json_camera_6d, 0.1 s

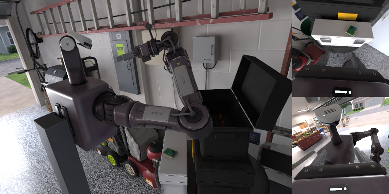R -98 -165 808, -93 28 21, 15 -22 96, 92. L -56 189 1213, 72 68 13, -22 41 -89, 68. Camera 1749, -12 -91 -38
{"right": {"position": [-0.098, -0.165, 0.808], "rotation": [-0.321, -0.933, -0.165, 0.151, -0.222, 0.963], "gripper": 0.092}, "left": {"position": [-0.056, 0.189, 1.213], "rotation": [0.660, -0.606, -0.444, -0.223, 0.407, -0.886], "gripper": 0.068}}

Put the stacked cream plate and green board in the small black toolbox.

{"right": {"position": [-0.087, -0.148, 0.859], "rotation": [-0.326, -0.940, -0.104, 0.256, -0.194, 0.947], "gripper": 0.092}, "left": {"position": [-0.055, 0.189, 1.214], "rotation": [0.660, -0.606, -0.444, -0.223, 0.406, -0.886], "gripper": 0.068}}
